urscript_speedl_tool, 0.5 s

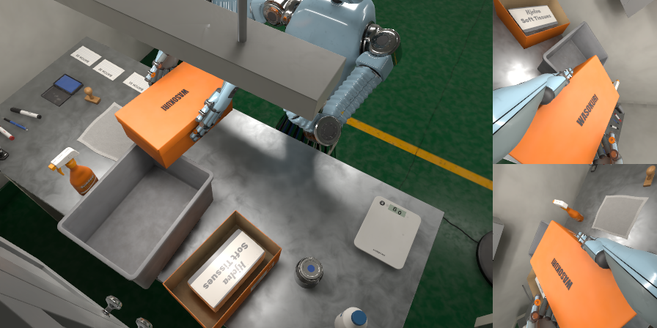R -219 846 809, 53 12 -84, -62 74 -28, 54, tips 57 140 61, 29 205 87, 5 218 92, -20 207 87, -44 176 76. L -159 847 750, -88 12 45, 23 -73 64, 55, tips 57 -140 61, 29 -204 87, 5 -218 91, -20 -206 87, -44 -175 77. Camera 1188, 1 86 52, 100 -1 0

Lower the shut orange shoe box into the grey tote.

speedl(in_tool([0.124, 0.103, 0.109, 0.09, -0.08, -0.01]), a=5) # right
rq_move(127) # right
set_thumb([0.000, 0.000, 0.000]) # right
set_index([0.000, 0.000, 0.000]) # right
set_middle([0.000, -0.001, 0.002]) # right
set_ring([0.000, 0.000, 0.000]) # right
set_little([0.001, -0.003, 0.005]) # right
speedl(in_tool([0.134, -0.127, -0.018, 0.09, 0.10, -0.01]), a=5) # left
rq_move(127) # left
set_thumb([0.000, 0.000, 0.000]) # left
set_index([0.000, 0.000, 0.000]) # left
set_middle([0.000, 0.002, 0.001]) # left
set_ring([0.000, 0.000, 0.000]) # left
set_little([0.000, 0.000, 0.000]) # left
